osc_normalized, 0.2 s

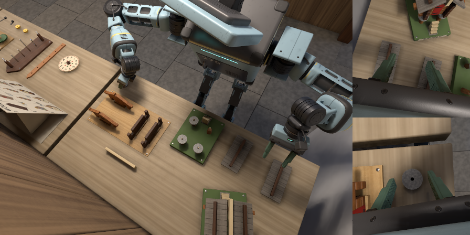R 359 -452 30, 5 -46 -89, -99 -12 1, 64. L 462 361 206, 55 0 -84, 0 -100 0, 60. Base. Camera 798 188 969, -37 -26 -89, -49 87 -5

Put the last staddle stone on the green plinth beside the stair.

[-0.003, -0.024, -0.052, 0.000, 0.000, 0.000, -0.16, 0.000, 0.000, 0.000, 0.000, 0.000, 0.000, -0.09, 0.000, 0.000, 0.000]
